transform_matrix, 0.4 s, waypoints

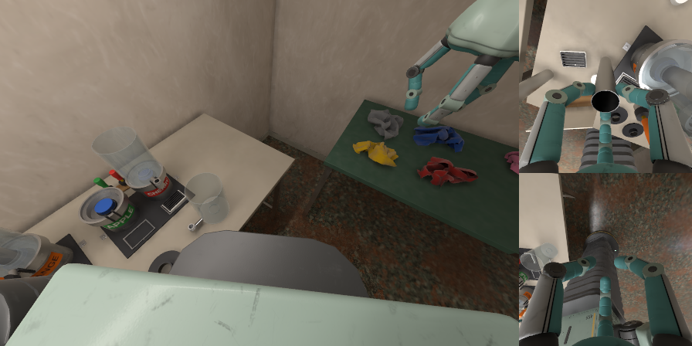R 383 -250 1353, 0 0 -100, -81 -58 0, 32, tips 0 -24 147, 21 12 146, -21 12 146. L -31 750 1052, 0 0 -100, 85 52 0, 34, tips 0 25 146, 22 -13 146, -22 -13 146. Base. Camera 95 10 1528, 59 6 -81, 10 -100 0
right matrix: 0.580 -0.815 0.001 0.383 -0.815 -0.580 0.000 -0.250 0.001 -0.001 -1.000 1.353; gripper: 0.032; thumb: 0.000 -0.024 0.147; index: 0.021 0.012 0.146; middle: -0.021 0.012 0.146
left matrix: -0.520 0.854 -0.002 -0.031 0.854 0.520 0.002 0.750 0.002 0.000 -1.000 1.052; gripper: 0.034; thumb: 0.000 0.025 0.146; index: 0.022 -0.013 0.146; middle: -0.022 -0.013 0.146
base: 0.000 0.000 0.000

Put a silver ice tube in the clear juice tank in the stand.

right matrix: 0.579 -0.815 0.000 0.383 -0.815 -0.579 0.001 -0.250 -0.001 -0.001 -1.000 1.353; index: 0.021 0.012 0.147; middle: -0.020 0.013 0.146
left matrix: -0.519 0.855 -0.002 -0.025 0.855 0.519 0.002 0.744 0.003 0.000 -1.000 1.159; gripper: 0.019; thumb: 0.000 0.010 0.139; index: 0.004 -0.003 0.137; middle: -0.003 0.000 0.136
